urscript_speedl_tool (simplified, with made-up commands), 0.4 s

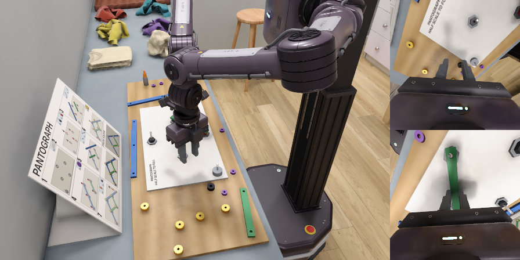R -55 713 926, 0 100 0, -58 0 -82, 18. L -38 636 666, 0 100 0, 76 0 65, 33. Base. Camera 1541, -2 63 77, 100 3 0

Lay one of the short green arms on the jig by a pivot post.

right: speedl(in_tool([0.000, -0.001, 0.001, 0.00, -0.01, 0.00]), a=5)
right: rq_move(184)
left: speedl(in_tool([0.000, 0.000, 0.000, 0.00, 0.00, 0.00]), a=5)
left: rq_move(179)
set_base([0.000, 0.000, 0.000])
